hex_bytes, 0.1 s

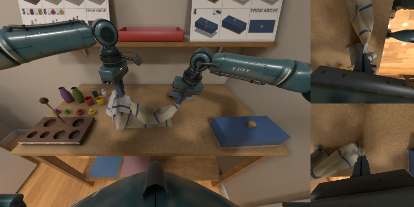R 113 318 377, -18 97 14, 98 18 0, 2. L -141 251 351, 0 100 1, -21 1 -98, 3. Base. Head 0 41. Camera 511, 0 66 75, 100 0 0

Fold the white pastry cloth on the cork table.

7F783F7C789F7DF811FB57F97F98157FF8017CDFFF800800800800800
